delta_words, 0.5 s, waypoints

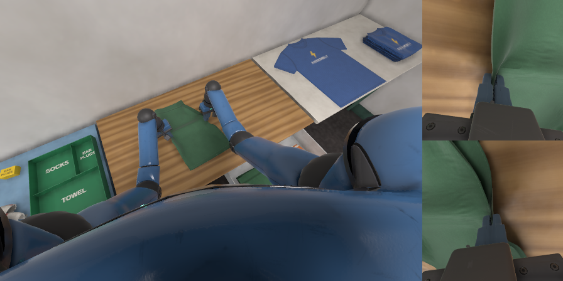R -31 762 516, -18 98 -10, 85 21 49, 3. L -238 762 396, 18 98 10, 85 -21 49, 7. Base. Camera 973, 0 90 43, 100 0 0

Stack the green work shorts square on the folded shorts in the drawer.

R left 8 down 17 near 4 tipaway 1 tipright 2 close 3 L left 8 down 20 near 5 tipleft 1 close 1 B500500500
